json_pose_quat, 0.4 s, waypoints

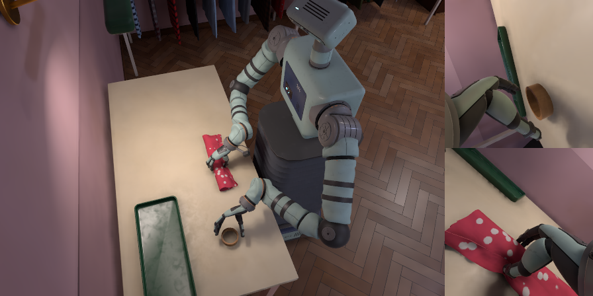R 380 35 15, 6 14 -99, 100 2 7, 46, tips 13 10 105, 18 69 106, 3 68 105. L 409 343 44, 27 74 -62, -94 33 0, 81, tips 12 8 104, 18 -86 105, 4 -87 106. Base. Camera 528 728 1133, -14 -57 -81, -97 23 0
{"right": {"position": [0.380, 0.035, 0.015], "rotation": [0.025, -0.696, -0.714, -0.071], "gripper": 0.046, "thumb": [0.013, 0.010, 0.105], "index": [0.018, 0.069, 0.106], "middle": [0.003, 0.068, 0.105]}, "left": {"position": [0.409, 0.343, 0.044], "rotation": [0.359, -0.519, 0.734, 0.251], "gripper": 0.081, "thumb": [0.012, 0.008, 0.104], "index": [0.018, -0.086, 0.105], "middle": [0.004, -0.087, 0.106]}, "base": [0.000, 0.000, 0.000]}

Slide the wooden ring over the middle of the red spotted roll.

{"right": {"rotation": [0.024, -0.696, -0.714, -0.071], "gripper": 0.017, "thumb": [0.013, 0.019, 0.105], "index": [0.018, 0.051, 0.105], "middle": [0.003, 0.055, 0.106]}, "left": {"position": [0.409, 0.343, 0.015], "rotation": [0.359, -0.519, 0.735, 0.251], "gripper": 0.080}}
